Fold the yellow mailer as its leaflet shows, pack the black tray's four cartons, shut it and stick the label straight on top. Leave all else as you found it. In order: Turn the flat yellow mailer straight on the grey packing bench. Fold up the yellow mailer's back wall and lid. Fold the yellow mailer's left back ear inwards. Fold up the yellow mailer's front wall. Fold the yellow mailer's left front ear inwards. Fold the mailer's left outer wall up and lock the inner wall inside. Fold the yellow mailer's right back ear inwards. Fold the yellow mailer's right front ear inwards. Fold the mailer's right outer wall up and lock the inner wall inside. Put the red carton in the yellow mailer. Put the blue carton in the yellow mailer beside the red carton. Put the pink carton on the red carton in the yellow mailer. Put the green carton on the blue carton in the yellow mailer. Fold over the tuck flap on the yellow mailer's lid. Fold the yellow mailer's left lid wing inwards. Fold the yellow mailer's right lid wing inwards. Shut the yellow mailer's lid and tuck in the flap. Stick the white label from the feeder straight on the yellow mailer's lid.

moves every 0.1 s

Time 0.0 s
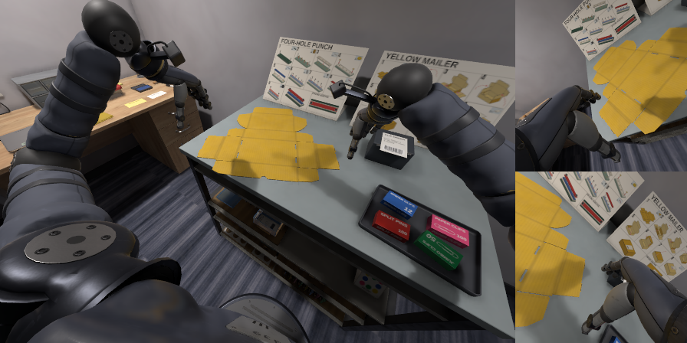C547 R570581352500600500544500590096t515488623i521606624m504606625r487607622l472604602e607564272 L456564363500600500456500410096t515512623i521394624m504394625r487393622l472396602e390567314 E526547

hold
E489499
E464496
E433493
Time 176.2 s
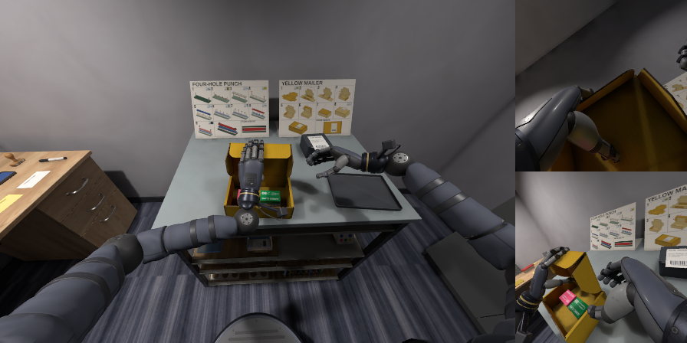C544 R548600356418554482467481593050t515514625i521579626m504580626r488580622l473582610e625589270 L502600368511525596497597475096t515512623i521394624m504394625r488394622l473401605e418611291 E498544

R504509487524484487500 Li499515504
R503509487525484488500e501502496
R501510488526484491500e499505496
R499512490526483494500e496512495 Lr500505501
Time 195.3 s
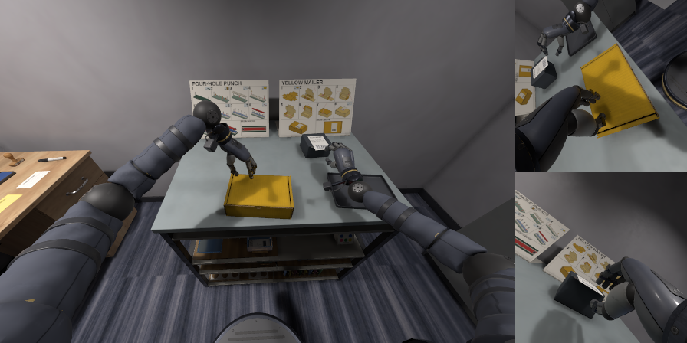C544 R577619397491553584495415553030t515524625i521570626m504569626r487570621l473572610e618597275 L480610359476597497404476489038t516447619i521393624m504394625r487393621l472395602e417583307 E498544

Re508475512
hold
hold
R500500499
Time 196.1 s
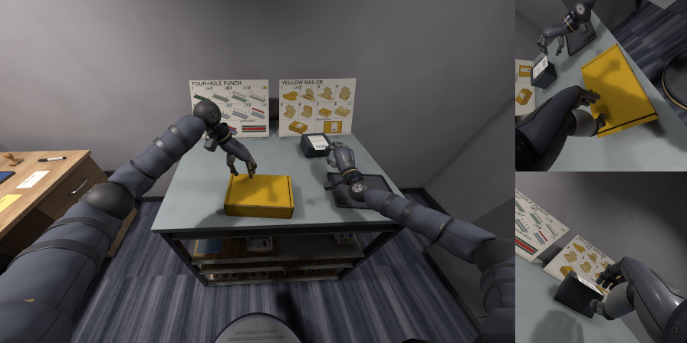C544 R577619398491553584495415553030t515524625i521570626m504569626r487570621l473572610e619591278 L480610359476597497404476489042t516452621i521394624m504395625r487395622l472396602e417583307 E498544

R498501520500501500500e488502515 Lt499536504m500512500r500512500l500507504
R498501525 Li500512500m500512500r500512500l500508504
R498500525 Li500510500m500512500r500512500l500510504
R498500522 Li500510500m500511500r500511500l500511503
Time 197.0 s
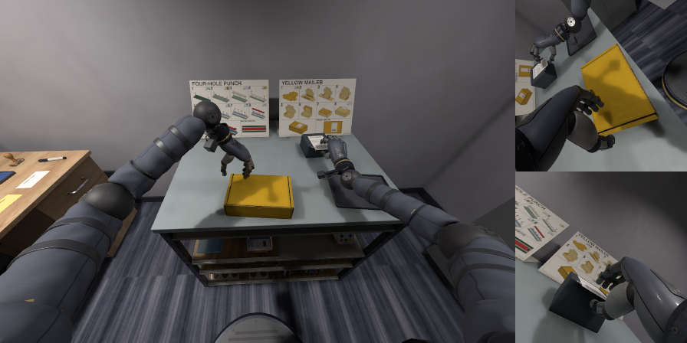C544 R575620412491553584495415553030t515524625i521570626m504569626r487570621l473572610e610593288 L480610359476597497404476489054t515487625i521416626m504418625r487418622l472416610e417583307 E498544

R500500500 Lt500496500m500501500
Rt500503500i500496500m500497500r500498500l500498500 Lt500502500i500502500
Rt500506500i500494500m500495500r500496500l500496500
Ri500493500m500494500l500496500
Rt500505500i500493500m500494500r500496500l500495500
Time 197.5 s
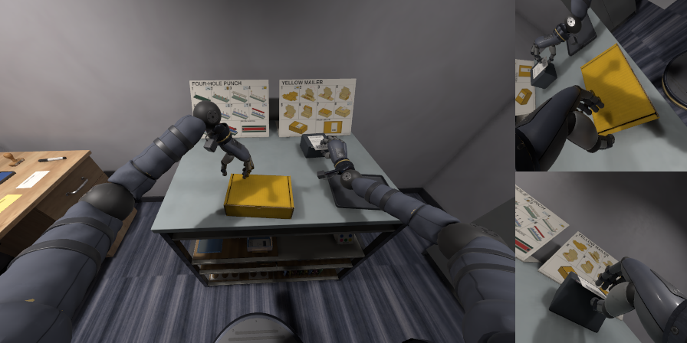C544 R575620412491553584495415553021t515529625i521564626m504565626r487566621l473569610e610593288 L480610359476597497404476489054t515487624i521418626m504419625r487418622l472416610e417583307 E498544

Rt500505500i500493500m500494500r500496500l500495500
Rt500505500i500493500m500494500r500496500l500495500
Rt500505500i500493500m500494500r500496500l500494500
Rt500505500i500493500m500494500r500496500l500494500
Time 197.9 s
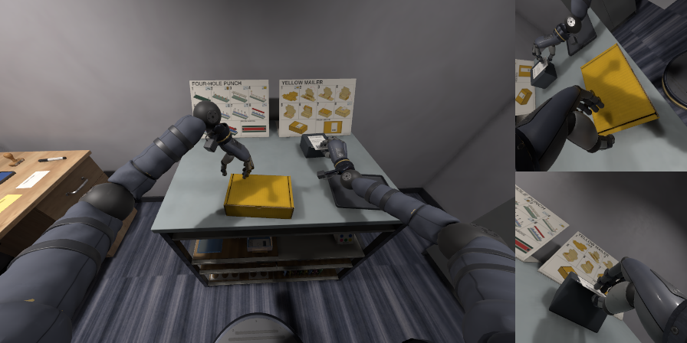C544 R575620412491553584495415553009t515534625i521557626m504558626r488562621l473563610e610593288 L480610359476597497404476489054t515488624i521418626m504419625r487418622l472416610e417583307 E498544

Rt500505500m500494500r500496500l500494500
Rt500505500i500496499m500495500r500496500l500494500
Rt500503499i500495498m500499499r500491500l500490500
Rt501508497i499492497m500498498r500489500
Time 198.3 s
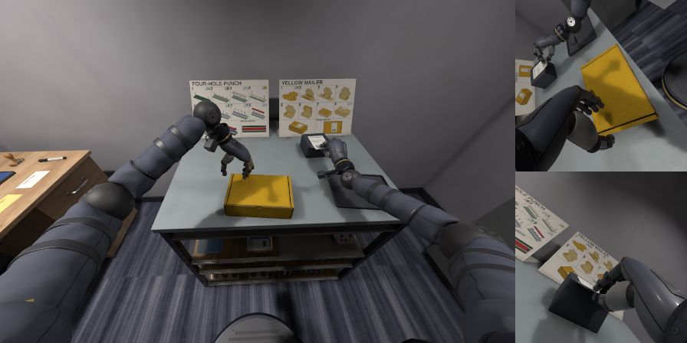C544 R575620412491553584495415553001t515537625i521553626m504553626r487556621l473554610e610593288 L480610359476597497404476489054t515488624i521418626m504419625r487418622l472416610e417583307 E498544

Rt501513494i499490496m500497497l500495499
Rt501514495i499490496
Ri499489496m500496498
Rr501496498
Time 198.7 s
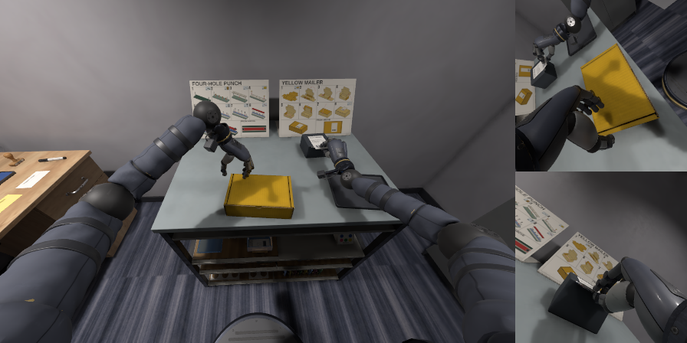C544 R576620412492553584495415553000t515539624i522552626m504552624r487550622l473549609e610593288 L480610359476597497404476489054t515488624i521418626m504419625r487418622l472416610e417583307 E498544

hold
Rm501498499
hold
R500497498
R500491496
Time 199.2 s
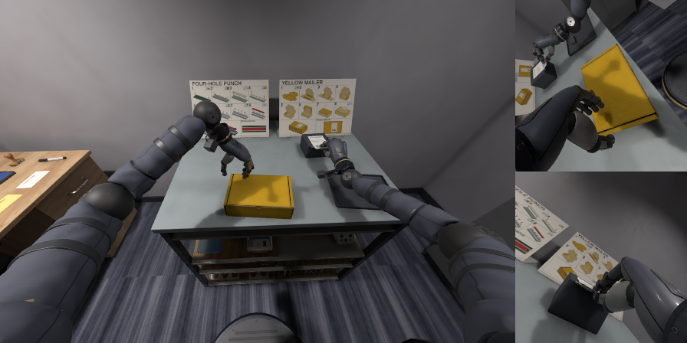C544 R576619412492553584495415553000t515539624i522551626m504552624r487550622l473549609e611593288 L480610359476597497404476489054t515488624i521418626m504419625r487418622l472416610e417583307 E498544

R501485492
R501479487
R502472481e520482488
R502467476e524477484
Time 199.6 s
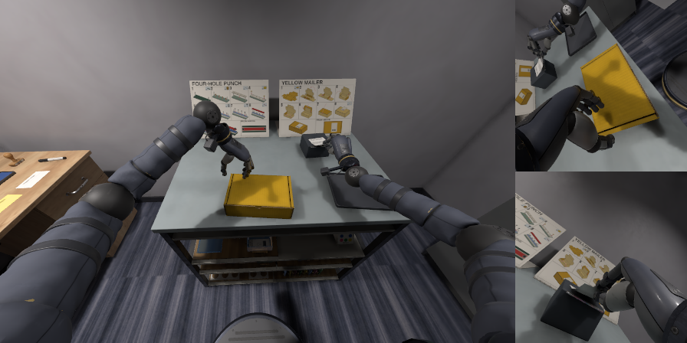C544 R576610407492553584495415553000t515540624i522550626m505553625r488547621l473549609e617588284 L480610359476597497404476489054t515488624i521418626m504419625r487418622l472416610e417583307 E498544

R503463475e523475483
R503461477
R502467479
R499479481
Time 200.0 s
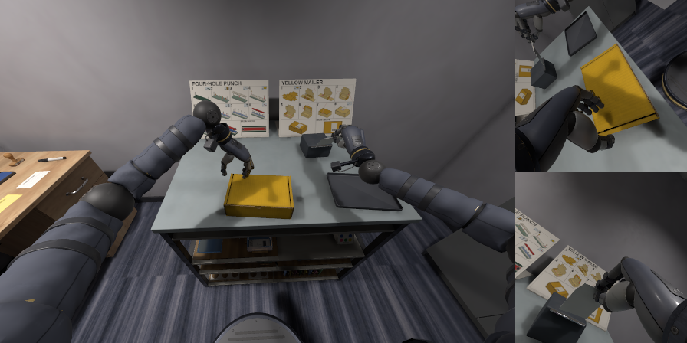C544 R577595397492553584495415553000t515540624i522550626m505553625r488546621l473549609e625578277 L480610359476597497404476489054t515488624i521418626m504419625r487418622l472416610e417583307 E498544

R493490475
R485497467500501500500
R476500463
R469500464500502500500e502499496
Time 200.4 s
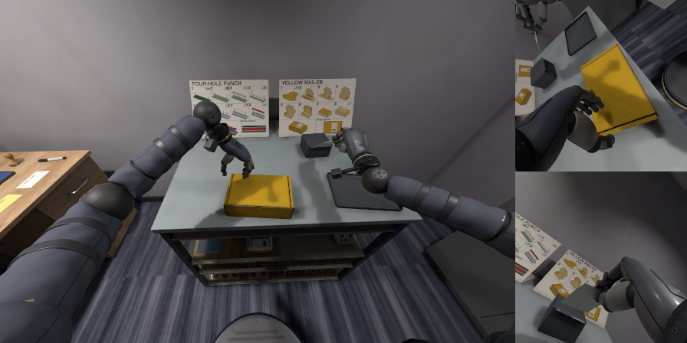C544 R573593385492553584496415553000t515540624i522550626m505553625r488546621l473549609e629576271 L480610359476597497404476489054t515488624i521418626m504419625r487418622l472416610e417583307 E498544

R464501467500502500500e497503504
R461500471500502500500t503511496m500496499e493508510
R459501474500502500500e488513516
R458501475500503500500
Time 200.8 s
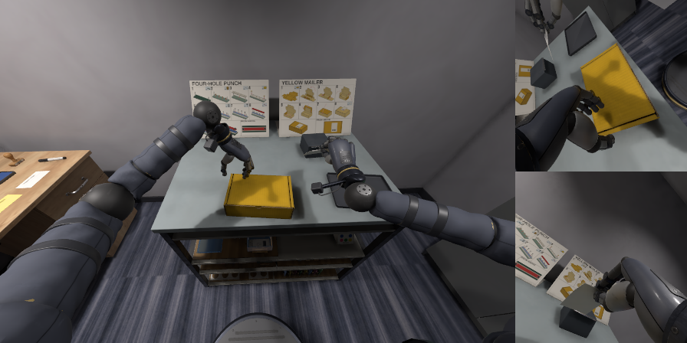C544 R557593372495553585498415553000t515540624i522550626m504553625r488546621l473549609e627579274 L480610359476597497404476489054t515488624i521418626m504419625r487418622l472416610e417583307 E498544

R457501476500503500500
R456500477500502500500
R455500478500502500500e469522528
R455501479500503500500
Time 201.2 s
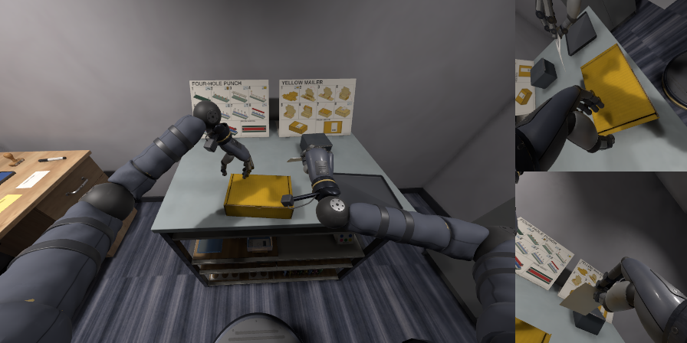C544 R539593361498553585500415553000t515540624i522550626m504552625r488546621l473549609e616588285 L480610359476597497404476489054t515488624i521418626m504419625r487418622l472416610e417583307 E498544

R455501480500503500500
R455501481500503500500e454524525
R455501481500503500500e451520524
R455500481500503500500e448519521
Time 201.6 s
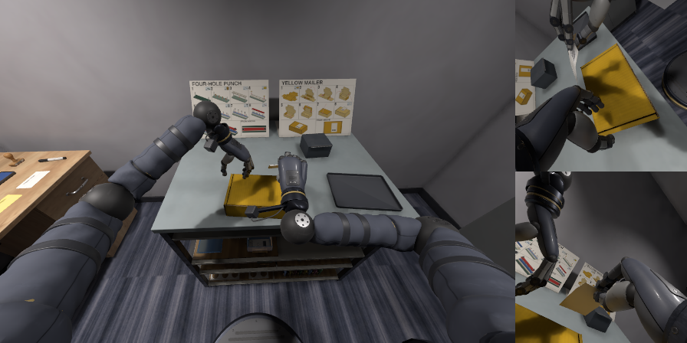C544 R519594353502553585502415553000t515540624i522550626m504552625r488546621l473549609e596599296 L480610359476597497404476489054t515488624i521418626m504419625r487418622l472416610e417583307 E498544

R462500484
R473500489500501500500
R486501494e481511500
hold
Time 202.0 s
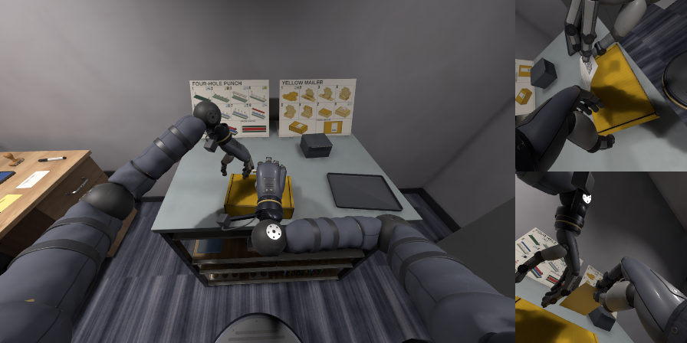C544 R505594346505553585504415553000t515540624i522550626m504552625r488546621l473549609e581605300 L480610359476597497404476489054t515488624i521418626m504419625r487418622l472416610e417583307 E498544

R500500500500500500500
hold
hold
R500506503500504501500e494509495
